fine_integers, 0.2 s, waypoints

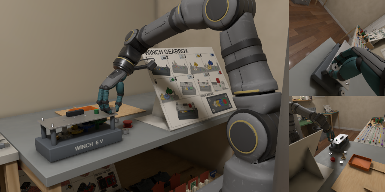R 447 91 100, 0 0 -100, 1 100 0, 15, tips 13 26 104, 20 54 105, 5 54 105. Base. Camera -160 508 290, 73 -65 -20, -67 -75 -1
44717,9144,9973,214,31388,28,1504,1312,2607,10431,2010,5385,10520,532,5357,10520,0,0,0

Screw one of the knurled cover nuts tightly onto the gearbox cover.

44699,9222,9981,6621,30683,18,48,1409,4082,9950,1894,4668,10328,499,4467,10211,-5,5,1
